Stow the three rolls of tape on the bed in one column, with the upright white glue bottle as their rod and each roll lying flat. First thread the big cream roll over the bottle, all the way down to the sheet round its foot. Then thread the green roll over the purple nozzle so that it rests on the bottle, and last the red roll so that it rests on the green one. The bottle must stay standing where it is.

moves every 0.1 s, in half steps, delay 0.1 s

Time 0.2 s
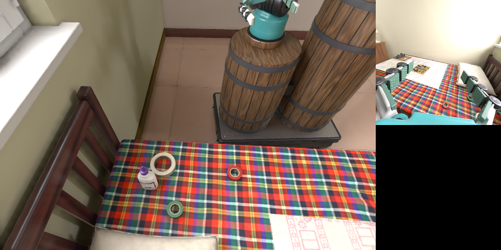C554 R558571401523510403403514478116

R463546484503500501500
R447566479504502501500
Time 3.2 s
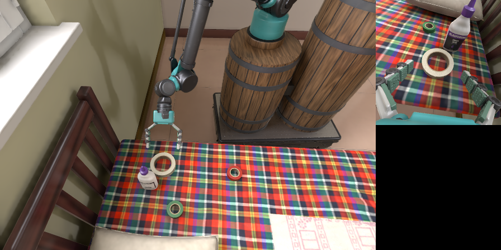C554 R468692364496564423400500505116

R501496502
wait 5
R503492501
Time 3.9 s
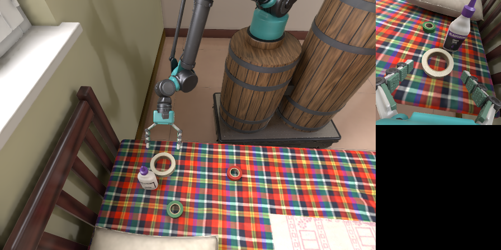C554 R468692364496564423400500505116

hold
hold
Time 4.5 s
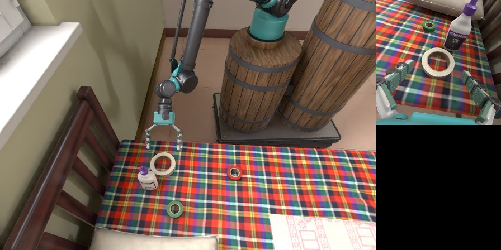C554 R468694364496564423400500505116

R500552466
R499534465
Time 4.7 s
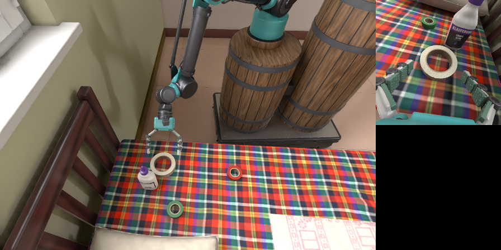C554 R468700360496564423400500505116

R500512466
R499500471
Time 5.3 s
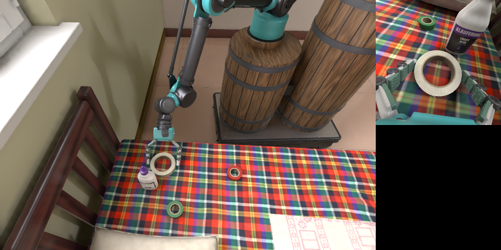C554 R468704351496564423400500505112

hold
hold
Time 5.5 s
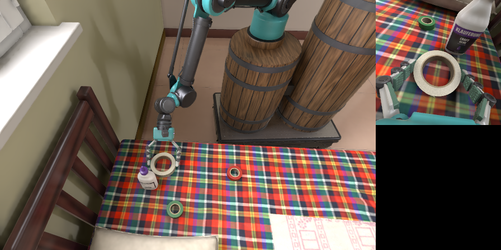C554 R467704351496564423400500505108

hold
hold
R502478499
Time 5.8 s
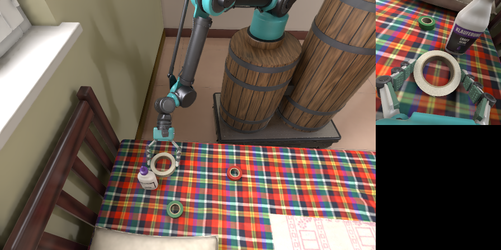C554 R468704352496564423400500505108

R507456496
R525436488
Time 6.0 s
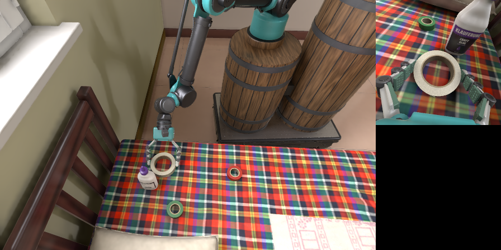C554 R468703351496564423400500505108

R543428478
R561432468
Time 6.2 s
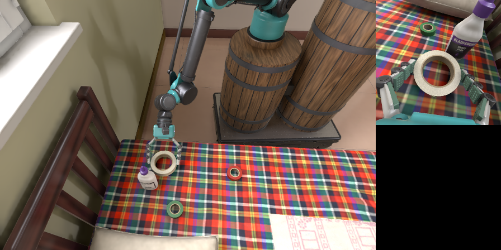C554 R470696350496564424400500505108

R569438461
R557430467
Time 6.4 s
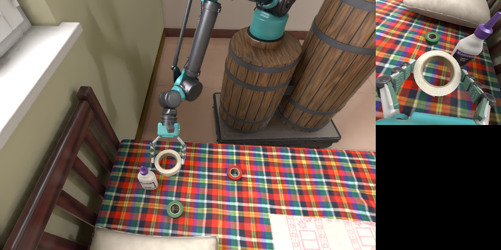C554 R476689346496565424400500505108

R534416481
R497410503500502500500
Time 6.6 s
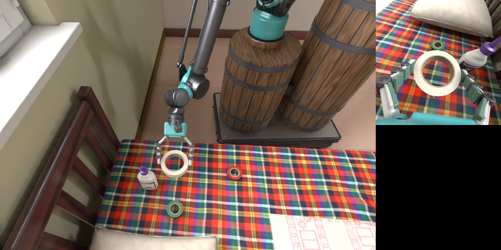C554 R483682342496565424400500506108

R466410517498506501500
R445416524498512501500
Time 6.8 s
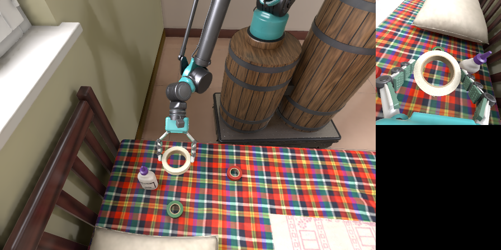C554 R483673342495565424400500506108

R435424521498520501500
R428438498498524501500
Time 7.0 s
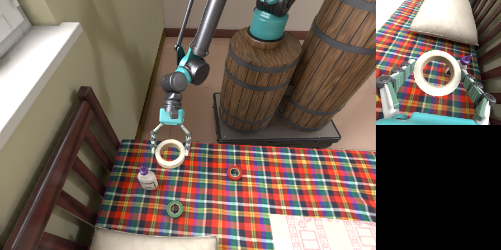C554 R477663345492565424401500510108

R424456472498524501500
R432480446498520501500
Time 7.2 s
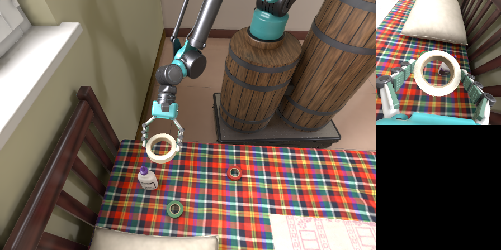C554 R469657345486565425402500519108

R446500436499518503500
R463508445
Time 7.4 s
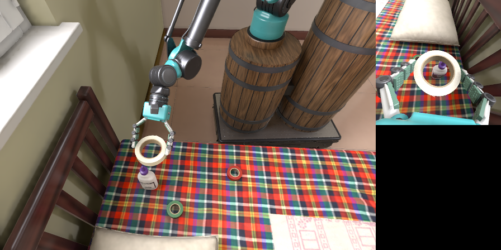C554 R461654339481565426403501526108

R480506462
R489502480498502501500
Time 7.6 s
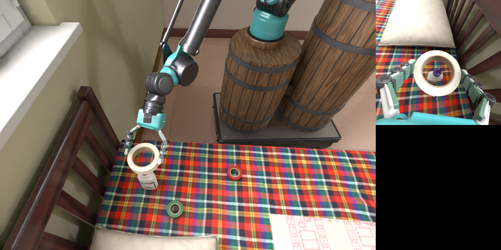C554 R457656333477565427405500530108

R498500492
hold
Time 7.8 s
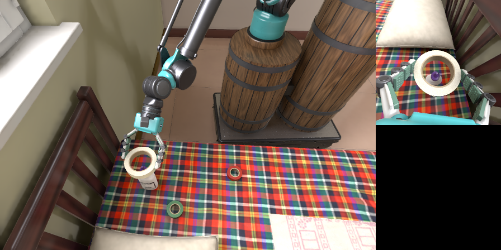C554 R455656330476564427405500531108

hold
hold
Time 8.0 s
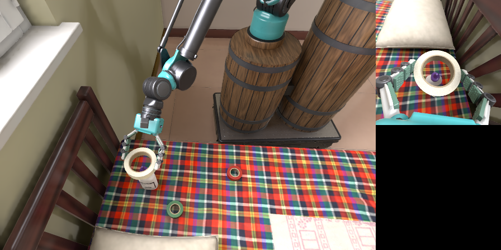C554 R455657330476564427405500531108

hold
R500496500
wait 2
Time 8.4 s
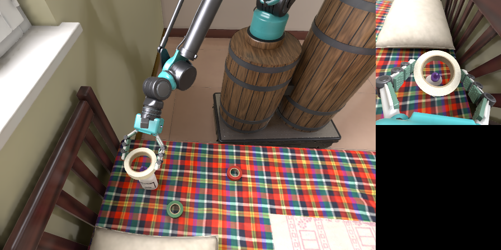C554 R455657330476564427405500531108

hold
R501514502
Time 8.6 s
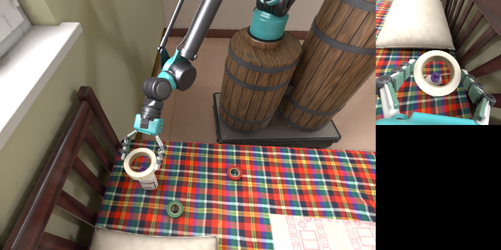C554 R455657330476564427405500531108

R499534503
R499554503
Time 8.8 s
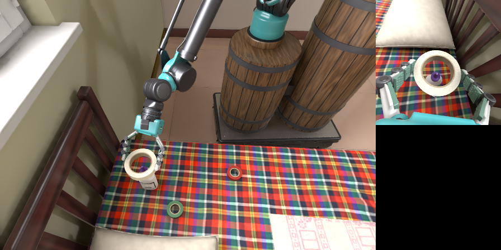C554 R455659330476564427405500531108

R501566502
R503572501
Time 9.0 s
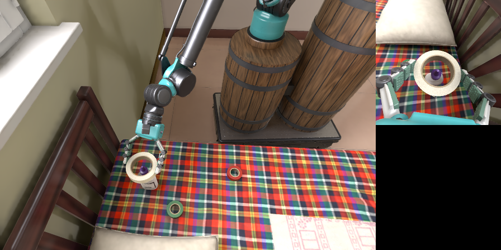C554 R455666330476564427405500531108

R503572501
R501572502
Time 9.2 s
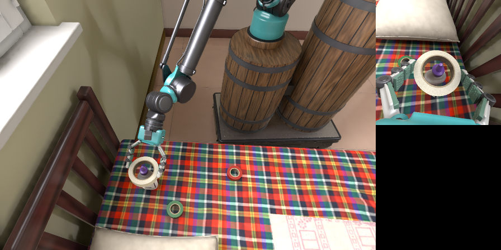C554 R455675330476564427405500531108

R501572502
R501572502
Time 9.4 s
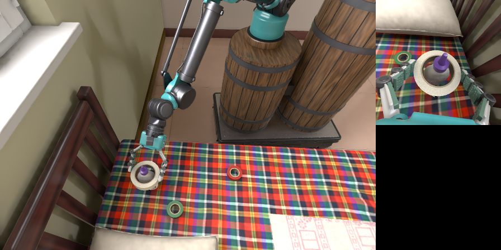C554 R455683330476564427405500531108

R503570501
R501560502
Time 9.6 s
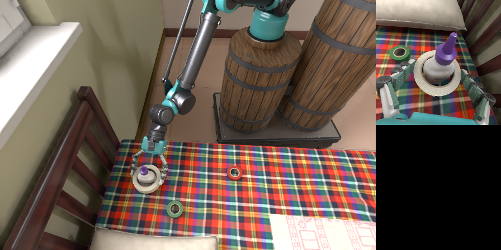C554 R455692330476564427405500531108

R501548502
R501534502
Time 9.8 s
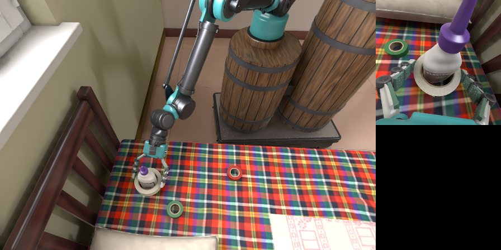C554 R455699330476564427405500531108

R503522501
R503510501
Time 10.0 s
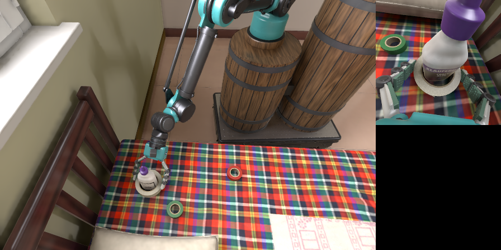C554 R455703330476564427405500531108

hold
hold
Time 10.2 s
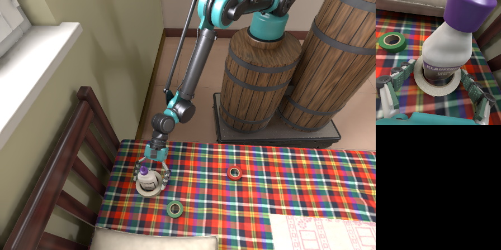C554 R455704330476564427405500531108

hold
R500496500500500500510
hold
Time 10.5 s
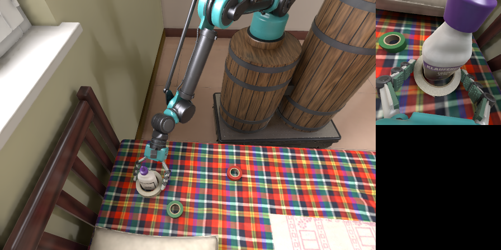C554 R455704330476564427405500531108

hold
hold
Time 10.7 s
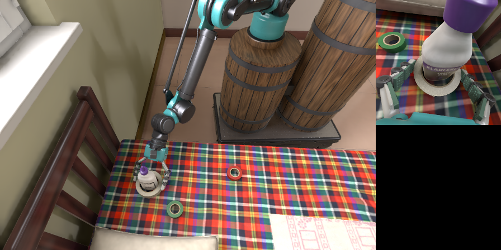C554 R455704330476564427405500531108

hold
hold
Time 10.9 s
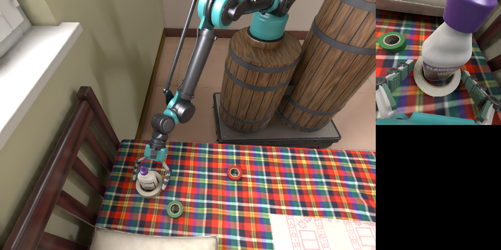C554 R455704330476564427405500531116

hold
hold
R506482519
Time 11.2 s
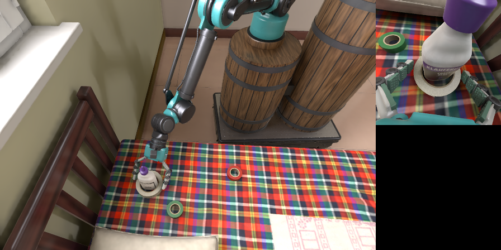C554 R455704330476564427405500531116

R516468537
R533452550502500499500
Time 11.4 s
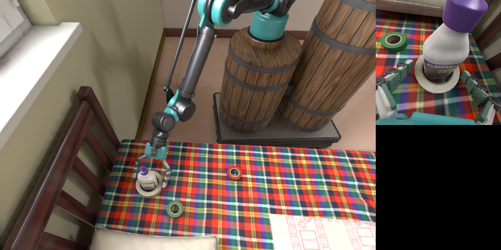C554 R456702333476564427405500531116

R551444553504498499500
R573444537511496496500
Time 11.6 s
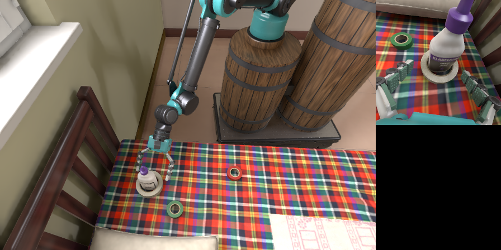C554 R460696338476565428405500531116

R591450515519496494500
R602456497523496495500
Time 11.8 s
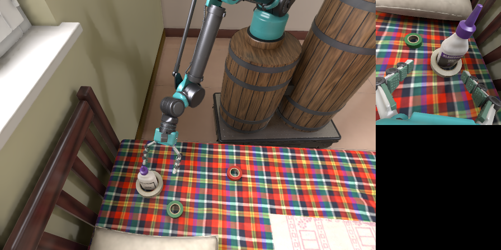C554 R469691341479569431404500530116

R603460486525494494466
R591466464525494492500
